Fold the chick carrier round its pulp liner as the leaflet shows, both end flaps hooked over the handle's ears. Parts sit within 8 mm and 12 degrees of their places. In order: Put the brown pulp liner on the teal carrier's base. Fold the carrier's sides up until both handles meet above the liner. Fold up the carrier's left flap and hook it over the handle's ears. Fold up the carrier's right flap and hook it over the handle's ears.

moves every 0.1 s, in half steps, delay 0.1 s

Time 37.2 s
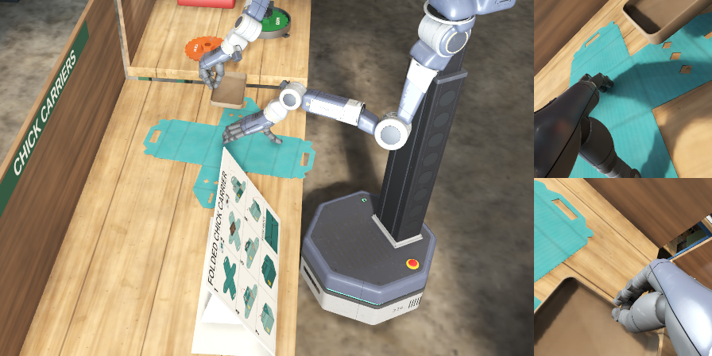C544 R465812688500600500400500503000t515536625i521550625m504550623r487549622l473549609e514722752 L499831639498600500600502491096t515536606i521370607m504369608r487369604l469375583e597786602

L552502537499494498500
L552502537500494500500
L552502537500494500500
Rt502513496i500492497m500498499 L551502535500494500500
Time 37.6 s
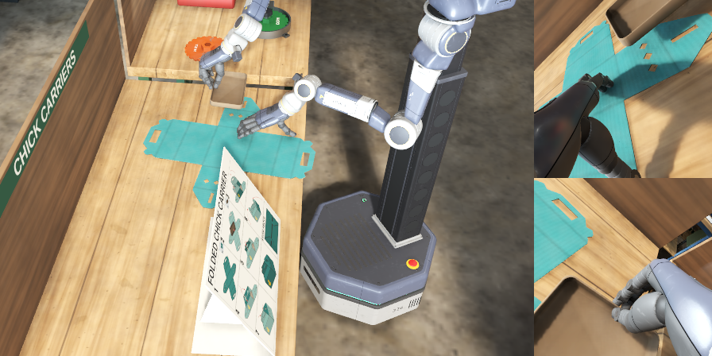C544 R465812688500600500400500503000t515536625i521550625m504550623r487549622l473549609e514722752 L510831647499600500600501496096t515536607i521370607m504369608r487369604l469375583e605789606

L545502531t500500499
L538502525500498500500m501502501
L526502517
L515502509
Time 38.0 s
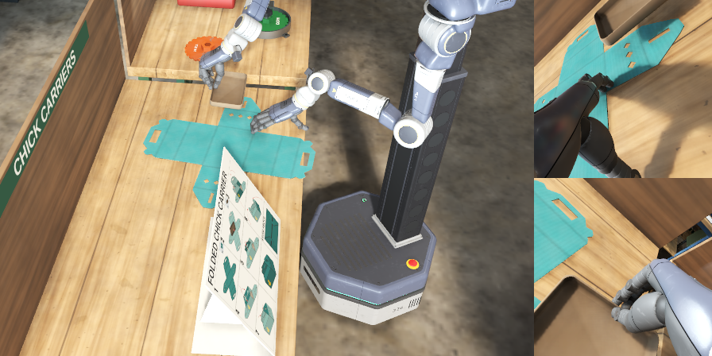C544 R465812688500600500400500503000t515537625i522550626m504550624r487549622l473549609e514722752 L520831654498600500600502499096t515536606i521370607m504369608r487369604l469375583e613790610

hold
hold
hold
Rt501512496r501498499 L509472496503514501500t500493507i500508507m500509508r500508507l502507508
L519444492504528505500t500488510i500512510m500513510r500512510l503510511
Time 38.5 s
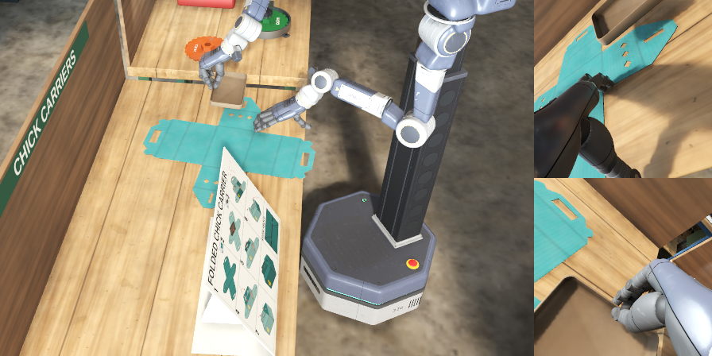C544 R465812688500600500400500503000t515537625i522550626m504550624r487549622l473549609e514722752 L522831655498600500600502499096t515536606i521370607m504369608r487369604l469375583e614790610

L521452489504532509500i500512509m500512509r500512510l502510511
L521474489505534511500t500492506i500512509m500512509r500513509l501511509
L520484492505534511500t500495504i500512508m500511508r500513508l500511509
L518488491502534510500t500496502i500512507m500511506r500512506l500510507
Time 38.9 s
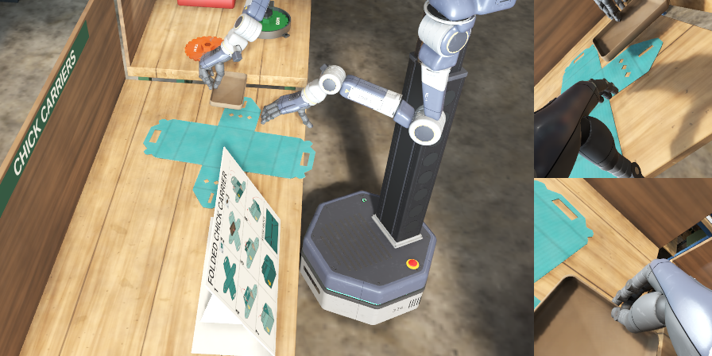C544 R465812688500600500400500503000t515537625i522550626m504550624r488549622l473549609e514722752 L526822653493600505597508477096t515525616i521383618m504383619r487382616l472387596e624790615

L518492491502534510500t500496502m500506503r500506503l500505504
L520494490504534509500t500495502m500505501r500504501l500503502
L518496491504534509500t500493504
L516498491504534509500t500492504
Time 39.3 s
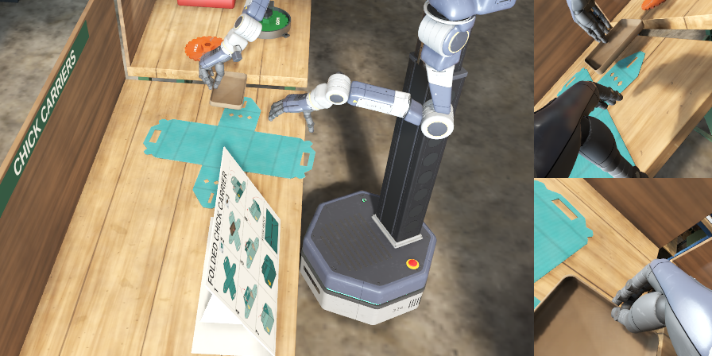C544 R465812688500600500400500503000t515537625i522550626m504550624r488549622l473549609e514722752 L529819651488599510587516453096t515519619i521395624m504393625r487393621l472396602e631790620

L516500491505536511500t500497501i500503501m500502501
L515500494504534509500t500486503i500510503m500505501
L509500496502520506500t500498501i500499500m500499500
Lt500492502i500503501m500502500
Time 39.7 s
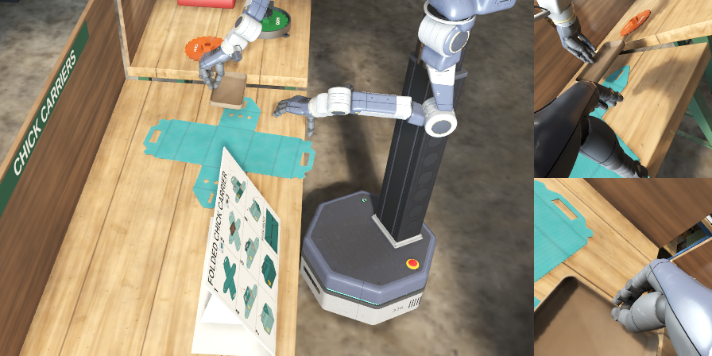C544 R465812688500600500400500503000t515537625i522550626m504550624r488549622l473549609e514722752 L532819650484597517571524433096t515511623i521399626m504397626r487395621l472397603e632789622

Lt501484502i500506501m500504500
Lt500503500i500496499m500498500
hold
hold
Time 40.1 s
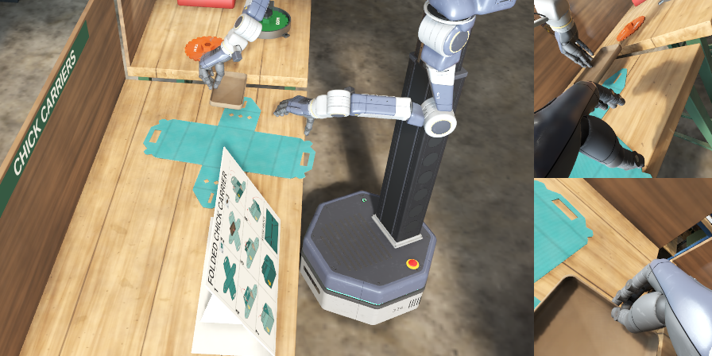C544 R465812688500600500400500503000t515537625i522550626m504550624r488549622l473549609e514722752 L532819650483597518569524431082t515498626i521404627m504400626r487395621l472397603e632789622

hold
B502504499
B508515496
B516528493
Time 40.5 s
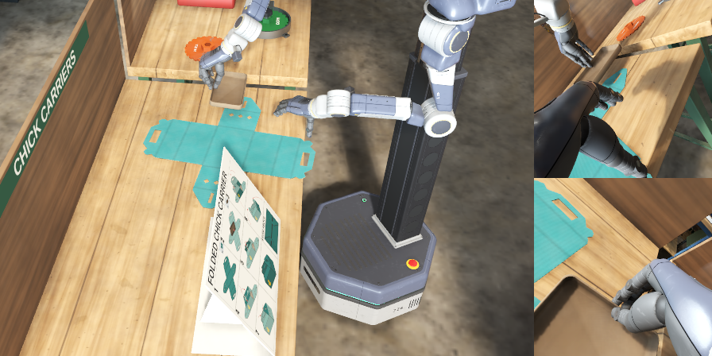C544 R465812688500600500400500503000t515537625i522550626m504550624r488549622l473549609e514722752 L532819649483597518569524431096t514510624i521397625m504395626r487395621l472397603e632789621

B520536491
B520535492
B515527494
R501500508500500500500 B507512497
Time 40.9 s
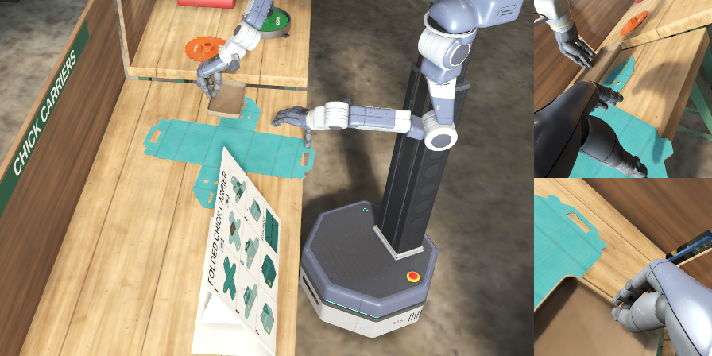C544 R463812674500600500400500505000t515537625i522550626m504550624r488549622l473549609e514722738 L530819634484597518567525430096t515510624i521397625m504395626r487395621l472397603e629789605

hold
hold
hold
hold
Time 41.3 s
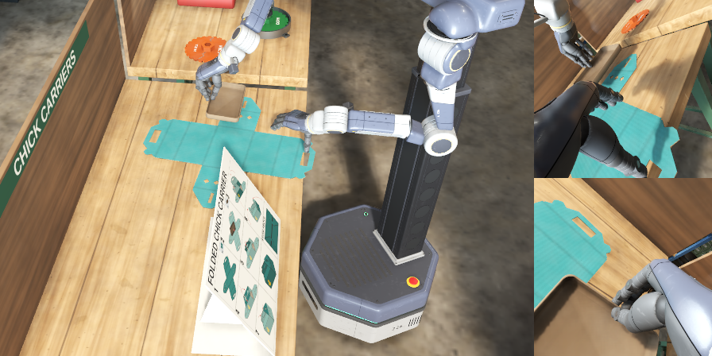C544 R463812673500600500400500506000t515537625i522550626m504550624r488549622l473549609e514722735 L529819633484597518566524429096t515510624i521397625m504395626r487395621l472397603e628789601

hold
R504500498
R503500503
hold
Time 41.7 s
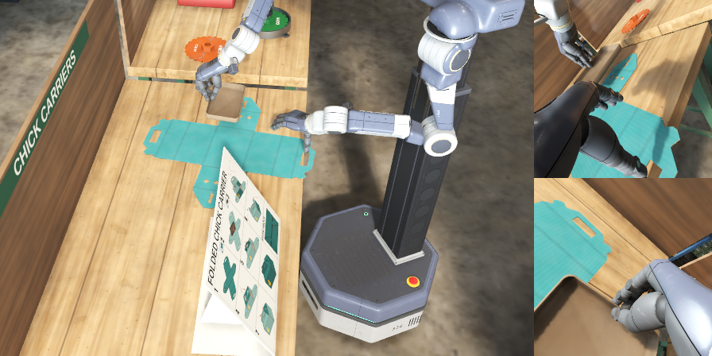C544 R463812672500600500400500506000t515537625i522550626m504550624r488549622l473549609e514722735 L529819632484597518567524429096t515510624i521397625m504395626r487395621l472397603e628789601

hold
L504516498
L504528500
L506526500498500501500
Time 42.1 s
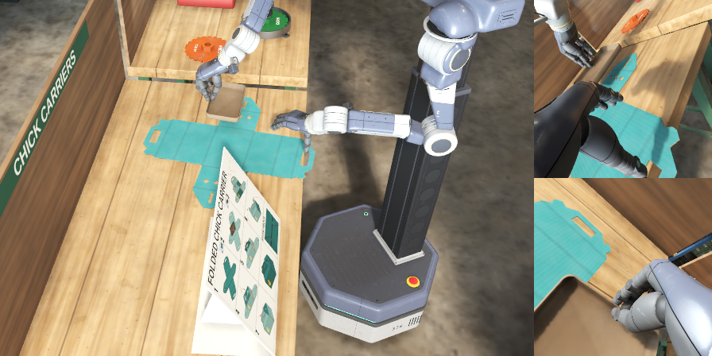C544 R463812673500600500400500506000t515537625i522550626m504550624r488549622l473549609e514722735 L529820632484597518567524429096t515510624i521397625m504395626r487395621l472397603e628789602

L508518499
L513512501
L524508505
L538506508
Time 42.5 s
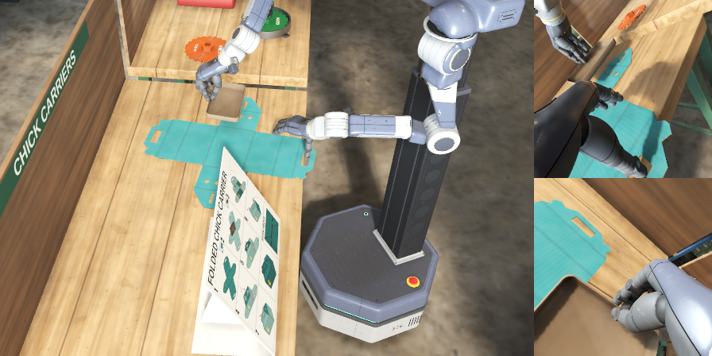C544 R463812673500600500400500506000t515537625i522550626m504550624r488549622l473549609e514722735 L531825632484597518567524429096t514510624i521397625m504395626r487395621l472397603e631789603

L548504513
L554502515
L556504516
L558504515
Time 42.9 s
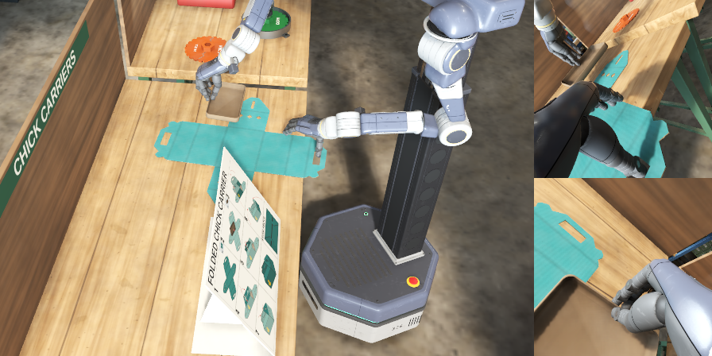C544 R463812673500600500400500506000t515537625i522550626m504550624r488549622l473549609e514722735 L540825635484597517566524429096t514510624i521397625m504395626r487395621l472397603e640785609

L556502516
L554502515
L548502513e542468524
L539502510
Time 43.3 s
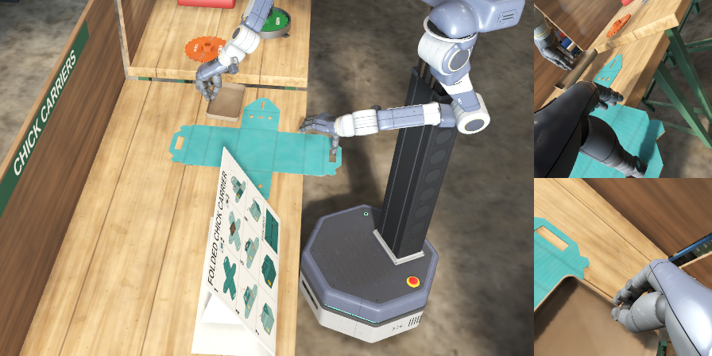C544 R463812673500600500400500506000t515537625i522550626m504550624r488549622l473549609e514722735 L553826638483597517566524429096t514510624i521397625m504395626r487395621l472397603e652779614

L529502508
L517502504
L507502501
hold
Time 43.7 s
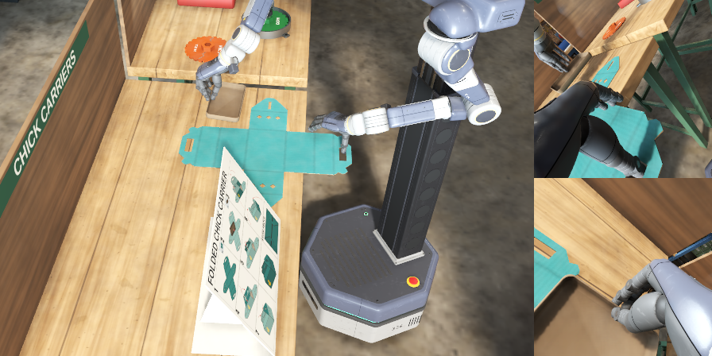C544 R463812673500600500400500506000t515537625i522550626m504550624r488549622l473549609e514722735 L559826640484597517567524429096t515510624i521397625m504395626r487395621l472397603e658774617

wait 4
L500502500
hold
hold
hold
R509498490 L501470491504502505500t500489501i500507501m500508500r500509500l500504502
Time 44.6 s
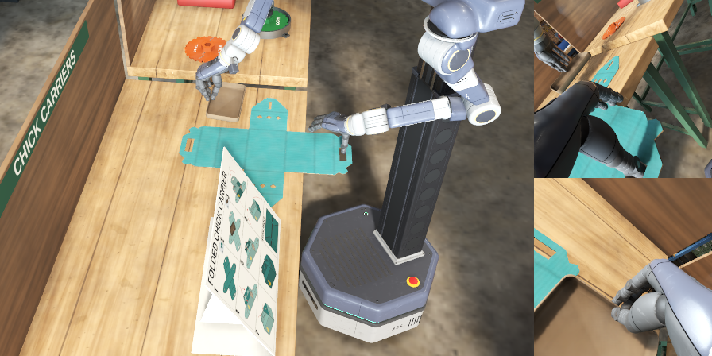C544 R463812673500600500400500506000t515537625i522550626m504550624r488549622l473549609e514722735 L559826640484597517566524429096t515510624i521397625m504395626r487395621l472397603e658774617

R516496481 L502442478507502508500t500486501i500511501m500511500r500512500l501507504
R527498465 L507448454514502514500t500487501i500509500m500511500r500512500
R537500453500498500500e485510474 L512468433522504521500t500490500m500511500r500512500e500498506
R540500449e484508470 L515484425523506525500t500490500i500505499m500512500r500512500l500506503
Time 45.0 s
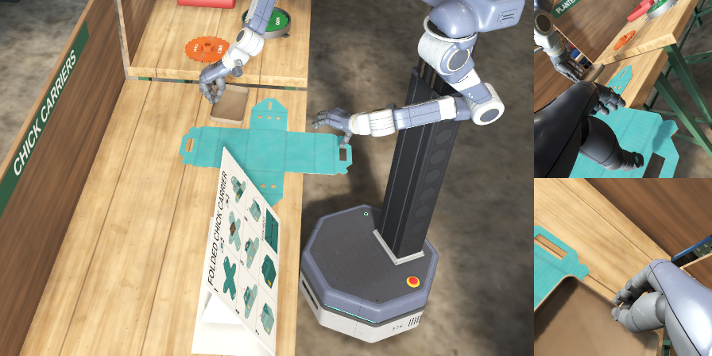C544 R467812667500600500400500506000t515537625i522550626m504550624r488549622l473549609e513724734 L559816633476594526563535431075t515497625i521408626m504406626r487407621l473403606e659773616

R541500451e485512467 L515492425524504527500t500490500i500509500m500512500r500512500l500508503
R542500449500498500500e486516465 L517498426524504527500t500491500i500510500m500512500r500512500l500508502
R543502446e485518458 L519502430523506525500t500491500i500510500m500512500r500512500l500512501
R546504443e485522452 L520508432523506525500t500492500i500510500m500511500r500505500l500513500
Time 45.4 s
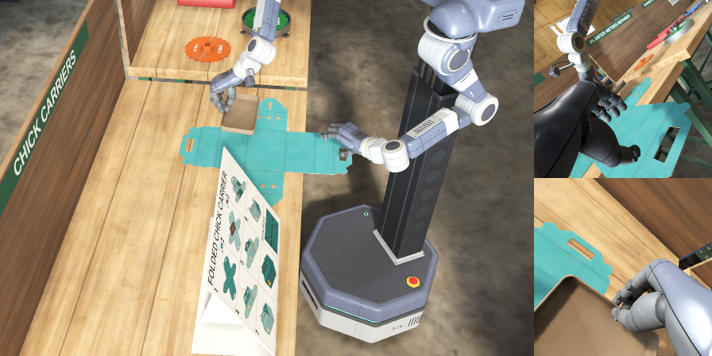C544 R476812656500600500400500504000t515537625i522550626m504550624r488549622l473549609e509726726 L562814617460581543551559437051t515485625i521417626m504421626r488423622l473412609e655775618

R549506439500498500500e484522446 L522514433523504525500t500492500i500512500m500506500r500505500l500512500
R550508437e487524441 L524520436523504525500t500497500i500506500m499504500r500503500l500505500
R550512437e490528437 L522526443523506525500t500500499m499501499l500505500e446532462
R547520440500498500500e494532438 L520536459522506523500t501493498i500504499m500503499e455528458
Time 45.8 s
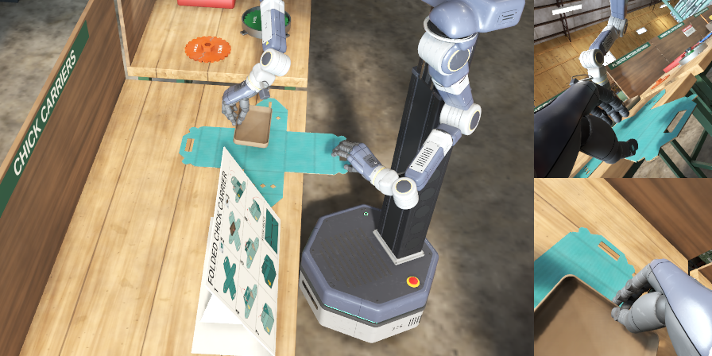C544 R486813642500600500400500503000t515537625i522550626m504550624r488549622l473549609e506731715 L566816603447562558535578448034t515478625i521428626m504430626r488429622l473425609e645782614

R545528445e499532440 L518548482521506520500t500498500i500502500m500501500e465522460
R535534458t502513496i498490497m500498499e504530451 L517556506515504516500e480512467
R524536473e505526465 L513556523510502509500m500499500e496504474
R513530488 L506538536503502503500e514498486
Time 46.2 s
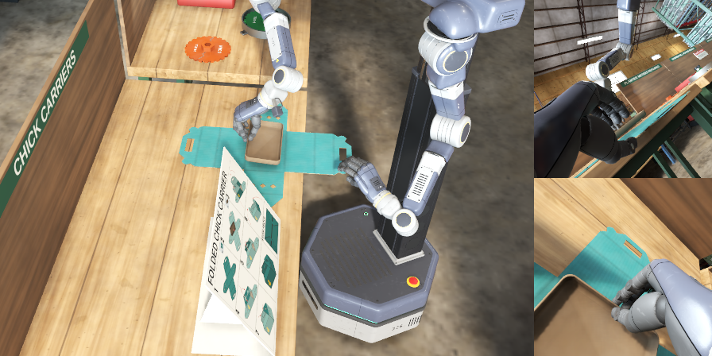C544 R494820631500600500400500503000t516537625i521550626m504550624r488549621l473549609e505738702 L569826600441545567521589460030t515476625i521430626m504431625r488430622l472428609e637787606

R506522498 L495516547
R503512501 L488506550
R503506501 L484502545500500500500
R500502500 L489500526
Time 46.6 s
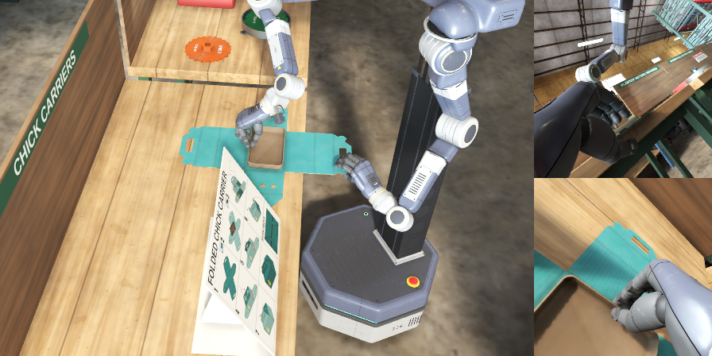C544 R495824630500600500400500503000t515536625i521550625m504550624r488549621l473549609e506742699 L568829610441544568520589460031t515476625i521430626m504430625r488430622l472428609e641786605

hold
Ri500492497
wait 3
R501502502
hold
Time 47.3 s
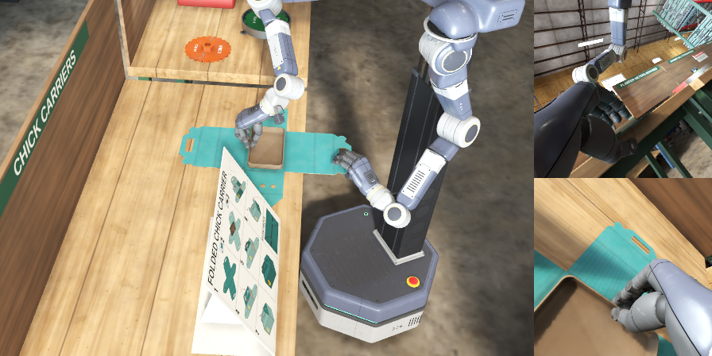C544 R495824630500600500400500502000t516536625i522549625m504550624r488549621l473549609e506742699 L567829612441544568520589460031t515476625i521430626m504430625r488430622l472428609e642785605

hold
hold
Rt500507498i499496499m500499500r500499500 Lt500493499i500507499m500504500r500505500l500505500
Rt500499500i500501500m500499500r500499500
Rt500498500m500502500r500502500l500502500 Lt500494500i500506500m500504501r500505500l500505500
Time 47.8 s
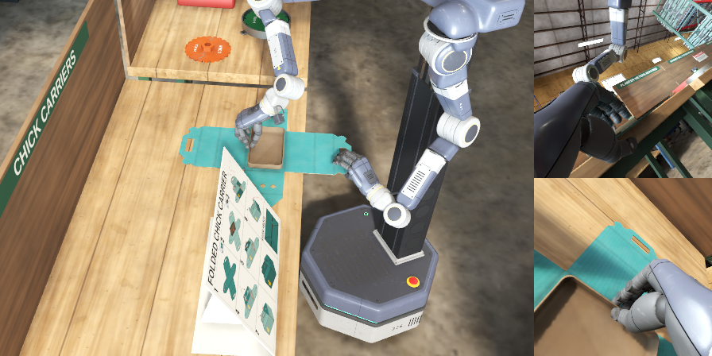C544 R495824630500600500400500502000t516536625i522550626m504550624r488549622l473549609e506742699 L567829612441544568520589460026t515473624i521433625m504432625r488432622l472430609e642785605

Rt500497500i500502501m500503500r500503500l500503500 Lt500496500i500504500m500504500r500505500l500505500
Rt500497500i500503501m500505500r500505500l500505500 Li500504500m500505500r500505500l500505500
Rt500493500i500511501m500509501r500508500l500512500 Lt500496500i500506500m500506500r500505500l500505500
Rt500487500i499518500m500517501r500518500l500518500 Lt500496500m500505500r500505500l500505500
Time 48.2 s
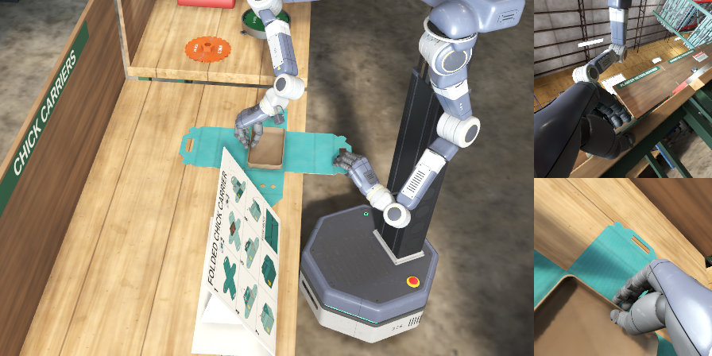C544 R495824630500600500400500502006t516532625i522553626m504554624r488553622l473553609e506742699 L567829612441544568520589460015t515468624i521439625m504438625r488439622l472437609e642785605

Rt500480499i499521499m500522501r500520500l499522501 Lt500496500i500505500m500505500r500505500l500505500
Rt500476499i499527499m500522501r500529500l499524501 Lt500496500i500506500m500506500r500505500l500505500
Rt500474499i500528499m500522501r500523501l499526497 Lt500496500i500506500m500505500r500505500l500505500
Rt500480500i500524499m500522500r500523500l500520496 Lt500496500i500504500m500506500r500505500l500505500
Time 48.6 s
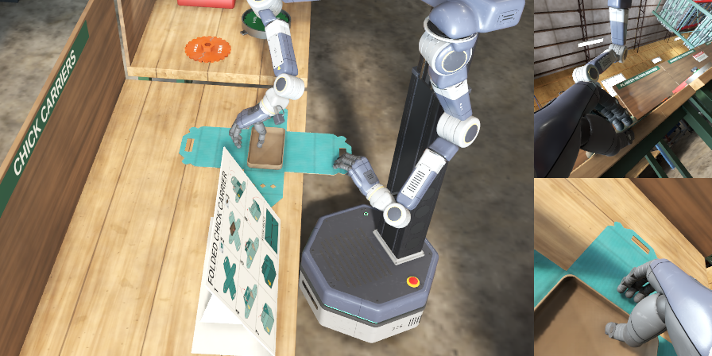C544 R495824630500600500400500502055t516510625i521580626m504578625r488580622l471581611e506742699 L567829612441544568520589460004t515464624i521445626m504444626r488444622l472443609e642785605

Rm500517500r500516499l502512496 Lt500495498i500504498m500501499r500506500l501506500
Rr500510499l501506498 Lt502484494i499510496m500503498
Rm500504500l501504498 Lt503474488i499515493m500505496
R501498502 Lt503474488i499517493m501506497l500501500
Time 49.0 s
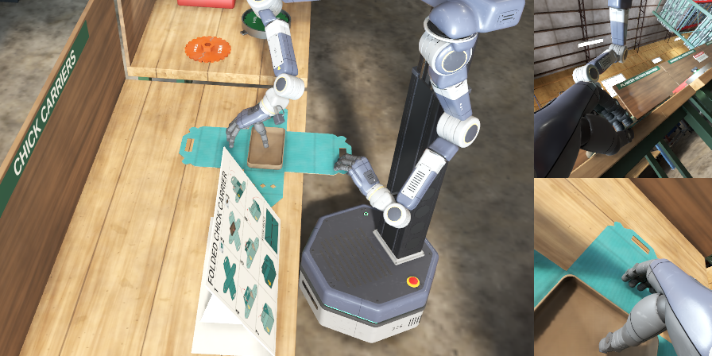C544 R495824630500600500400500502090t515494625i521599625m504598626r487599622l472597606e506742699 L567829612441543568520590460000t515461624i521446626m504447625r487450622l473449609e642785605

Li499518492m501506497r501505498l500501500
R500492500
R502484499 Lt500475489
R501470502 Lt498474488m500504498
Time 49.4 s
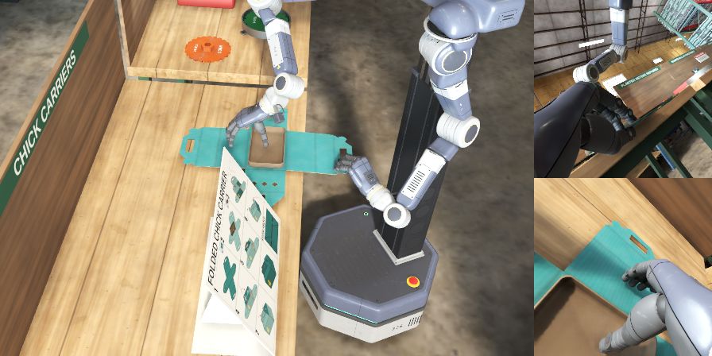C544 R495823630500600500400500502090t515494625i521599625m504599626r487600622l473599605e506741699 L566829612441543568520590461000t519461624i528448626m505449624r488452621l473450609e642785605

R501454502e492474507
R490450502498500496500e492470512 Li491517492
R475458502496500491500e493468525
R452468504494504481500 Li491518491m500503499
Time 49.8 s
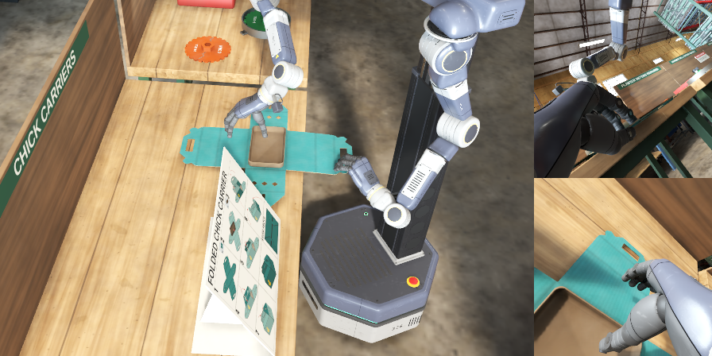C544 R493813630502600499400502502090t515494625i521599625m504599626r487600622l473599605e504737701 L567829612441543568520590461000t519461624i528448626m504449624r488452621l473450609e642785605

R425474507493506473500
R411480508489506468500 L501502502
R409484509488506466500e501490519
R411488508489506468500
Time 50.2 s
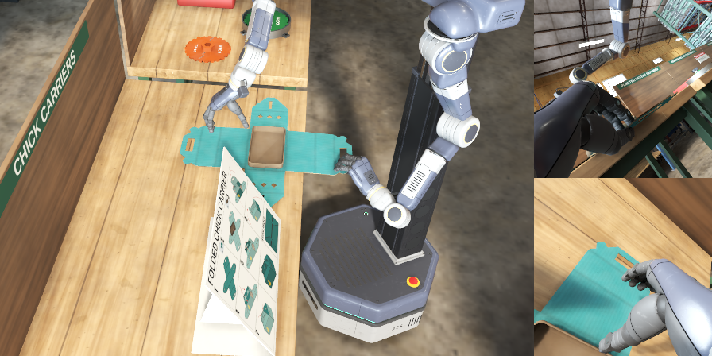C544 R477808631523597492403523506090t515494625i521599625m504599626r487600622l473599605e504732709 L567829612441543568520590461000t517461624i524447626m504449624r488453621l473450609e642785605

R414490507491506471500
R427496506492504475500 L500504500498500501500
R439502505492502480500 L500508500500500504500
R450506505494502485500 L502512499500500511500
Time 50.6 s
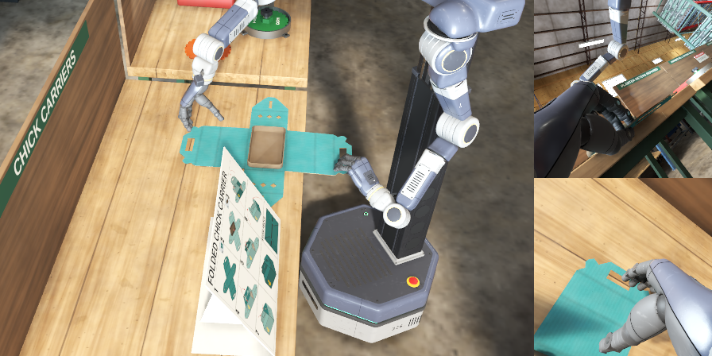C544 R460806633543589484411544507090t515494625i521599625m504599626r487600622l473599605e504733706 L566829612441543568519590461000t517461624i524447626m504449624r488453621l473450609e641785605

R455510507495502487500 L503518501500500515500
R464514506495502489500 L500524500499500518500
R471518503497502493500 L500526500499500520500
R481514501498502496500 L500520500498500516500
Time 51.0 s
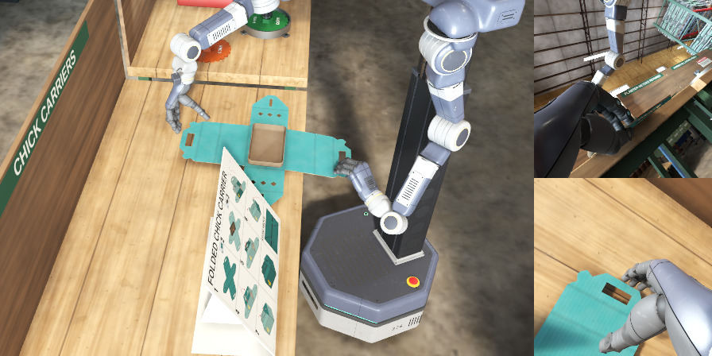C544 R450809634552583479416554506090t515494625i521599625m504599626r487600622l473599605e504736695 L566834612435532569506592462000t517461624i524447626m504449624r488453621l473450609e633788603

R492508501 L500510500499500507500i495520490r501503498
hold
L503502501
hold
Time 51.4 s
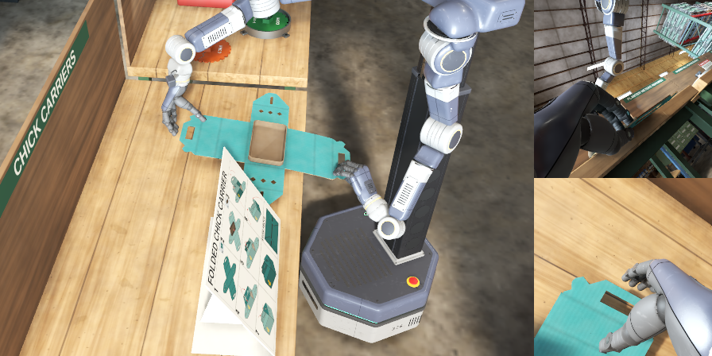C544 R449810634552583479416554506090t515494625i521599625m504599626r487600622l473599605e504737693 L566835612434530569503593462000t516461624i523447626m504449624r488453621l473450609e630789602

R502508499 L503502501498500501500r500501499
R504524494500502500500 L500504500
R509532490 L500506500499500503500
R511528489
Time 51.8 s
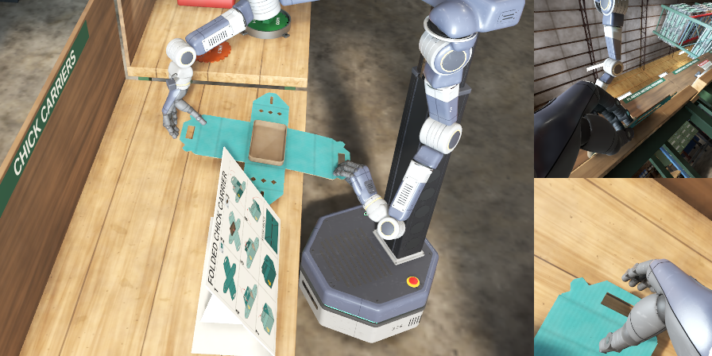C544 R449813633552583478416555507090t515494625i521599625m504599626r487600622l473599605e505738691 L566835612434529569502593462000t516461624i523447626m504449624r488453620l473450609e630789602

R514518492
R521510494e498500512
R520506496 L500500500499500498500
R516502496 L500494500500500494500
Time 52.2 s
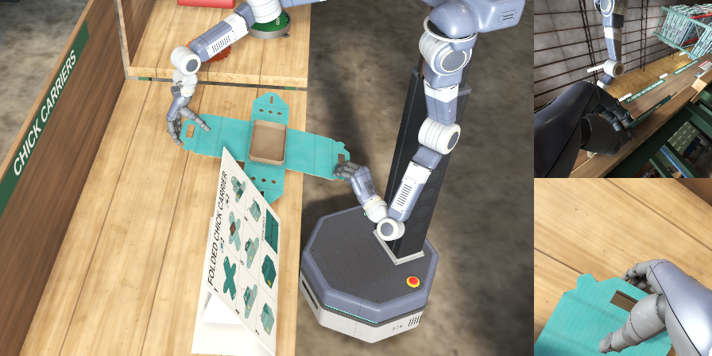C544 R453817631552583478416554507090t515494625i521599625m504599626r487600622l473599605e505740691 L566835612434529569501593463000t516461624i523447626m504449624r488453620l473450609e629789602

R506500498 L496482502503500486500
R496496502 L493466503505500476500
R486492502500498500500 L486458503509500475500
R481488501l499499501 L479460506510498481500
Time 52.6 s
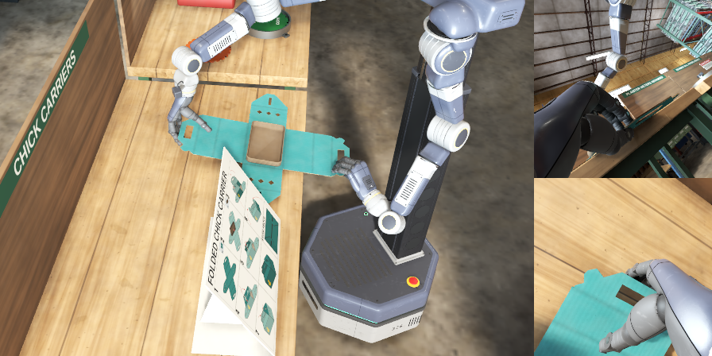C544 R453817631552583478416554507090t515494625i521599625m504599626r487600622l473600605e505739692 L565830613439535571513593466000t516461624i523447625m504449624r488453620l473450609e635788603

R479484502500498500500 L475468508509496485500
R479480502 L473474509507496491500
R483478500501498502500 L473480509505496491500
R487480501500498504500 L474484506503498492500
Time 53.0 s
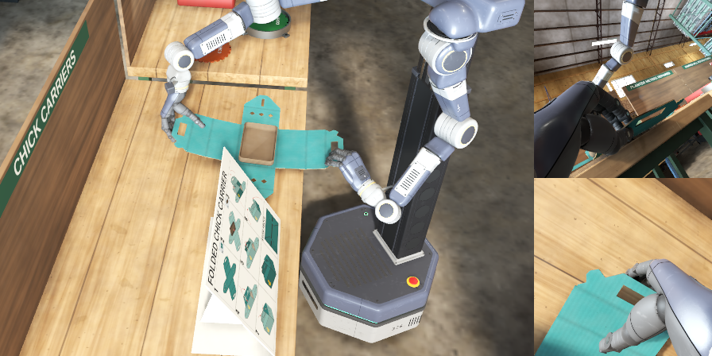C544 R448813631552583479416555505090t515494625i521599625m504599626r487600622l472600605e505738687 L559823614441537572524593472000t516460624i523448625m504449624r488452621l473450609e640786605

R494486502 L484490504502498495500
L493496503
hold
Rl501499501
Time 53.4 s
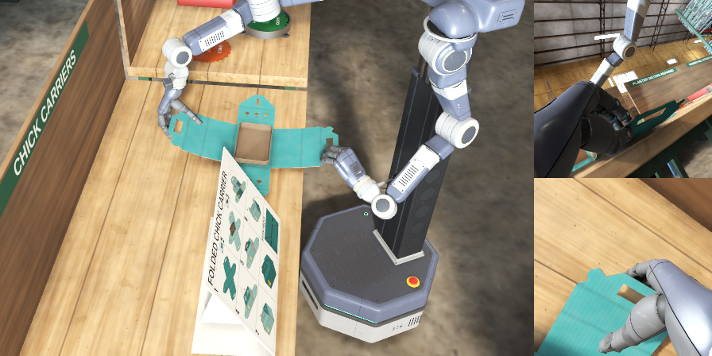C544 R446810631551583480415553504090t515494625i521599625m504599626r487600622l471600605e504736686 L556821615441538571528592473000t516460623i523448625m504449624r488452621l473450609e641786605

hold
R507494495501500502500 L499490503500498494500
R513484490 L497472508499496481500e541484505
R515482490499500503500 L491458510499494470500
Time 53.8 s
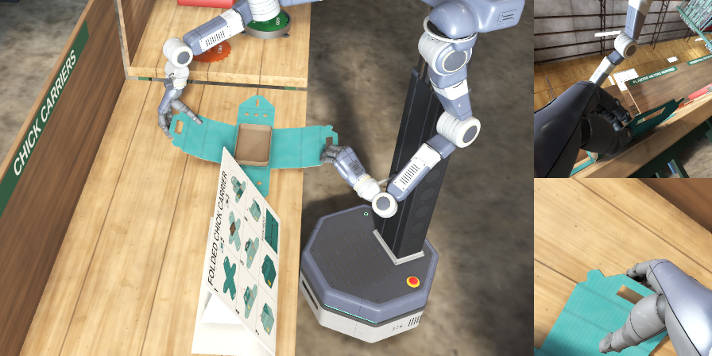C544 R447809630551584480415553504090t515494625i521599625m504599626r487600622l473599605e504736687 L555820615442541571532591474000t516460623i523448625m504449624r488452621l473450609e642785606

R510488494 L484450509502494467500
L477448503504494466500i497520490m500502499r500501500
R502502499500500500500 L472450501505496465500
L471454499507496465500
